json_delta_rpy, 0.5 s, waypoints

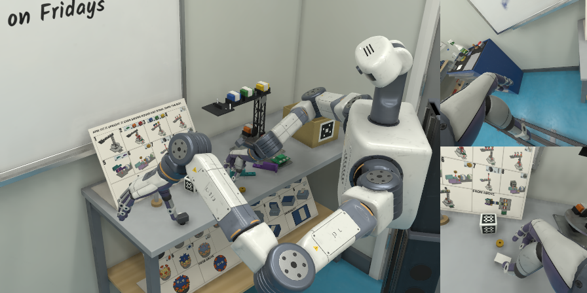R 495 -284 77, 37 22 -90, 55 -83 3, 32, tips 15 14 124, 15 79 126, 7 43 74, -10 40 66, -21 39 60. L 599 309 332, 0 0 -100, -100 0 0, 96, tips 15 12 123, 21 -106 124, 4 -106 125, -13 -107 122, -28 -104 102. Base. Camera 287 1218 1039, 14 -86 -48, -99 -16 1

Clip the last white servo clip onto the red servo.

{"right": {"position": {"x": 5.3, "y": 14.0, "z": -23.1}, "rotation": {"roll": 0.1, "pitch": -0.2, "yaw": -0.3}, "thumb": {"thumb_x": 0.0, "thumb_y": -0.7, "thumb_z": 0.0}, "index": {"index_x": 0.0, "index_y": 0.5, "index_z": 0.0}, "middle": {"middle_x": 0.0, "middle_y": 0.0, "middle_z": 0.1}, "ring": {"ring_x": 0.0, "ring_y": 0.0, "ring_z": -0.2}, "little": {"little_x": 0.2, "little_y": 0.0, "little_z": 0.1}}, "left": {"position": {"x": -0.2, "y": 0.0, "z": 0.1}, "rotation": {"roll": -0.1, "pitch": 0.0, "yaw": 0.0}}, "base": {"forward": 0.1, "left": 0.1, "turn_left": 0.0}}
